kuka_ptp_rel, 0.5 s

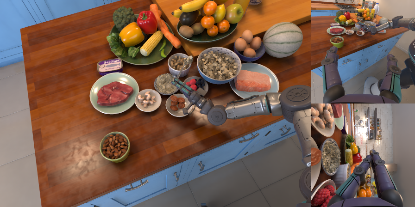R joints 32 76 118 98 -52 50 -54, 425 -409 99, 95 -29 10, -7 13 99, 0, tips 0 11 96, 8 18 104, -8 16 104. L joints 154 0 -22 118 -104 90 128, 308 108 244, 13 -95 -30, -99 -15 5, 83, tips 0 50 96, 8 -49 97, -8 -49 97. Torso joints 417. Camera 299 4 721, 23 -44 -87, -92 -39 -4

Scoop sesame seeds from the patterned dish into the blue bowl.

R: PTP_REL {A1 -6.55, A2 15.10, A3 -7.01, A4 5.37, A5 -9.38, A6 6.04, A7 20.16}
L: PTP_REL {A1 -0.06, A2 0.02, A3 0.01, A4 -0.08, A5 0.01, A6 0.01, A7 0.03}
